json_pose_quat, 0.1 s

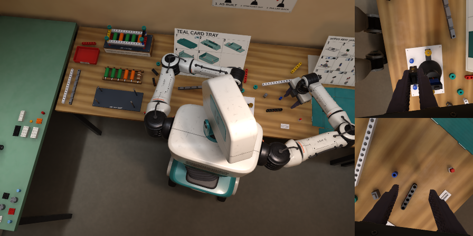R 469 -360 119, 0 0 -100, -78 -62 0, 64. L 349 -24 218, 0 1 -100, 98 17 0, 15. Base. Camera -209 29 1524, 28 12 -95, 28 -96 -4
{"right": {"position": [0.469, -0.360, 0.119], "rotation": [0.002, 0.901, -0.434, 0.000], "gripper": 0.064}, "left": {"position": [0.349, -0.024, 0.218], "rotation": [0.002, -0.643, -0.766, -0.002], "gripper": 0.015}, "base": [0.000, 0.000, 0.000]}

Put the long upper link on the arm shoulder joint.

{"left": {"position": [0.367, -0.040, 0.220], "rotation": [-0.002, -0.477, -0.879, 0.002], "gripper": 0.007}}
